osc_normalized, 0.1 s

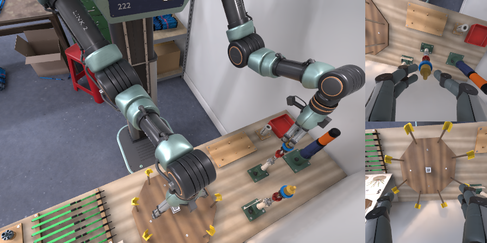R 612 -110 1038, 0 0 -100, 0 100 0, 126, tips 0 -75 146, 12 74 147, -12 74 147. L 599 303 1090, 9 0 -100, -19 98 -1, 31, tips 0 24 145, 12 -24 146, -12 -24 146. Base. Camera 709 -212 1633, -47 32 -82, 44 89 9

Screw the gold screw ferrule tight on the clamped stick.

[0.000, 0.000, 0.000, 0.000, 0.000, 0.000, -1.00, 0.000, 0.000, 0.000, 0.000, 0.000, 0.000, 0.000, 0.000, 0.000, -0.101, -0.003, 0.029, -0.003, -0.095, -0.001, 0.34, 0.000, 0.040, 0.000, 0.000, -0.037, 0.000, 0.000, -0.038, 0.000, 0.000, 0.000, 0.000]
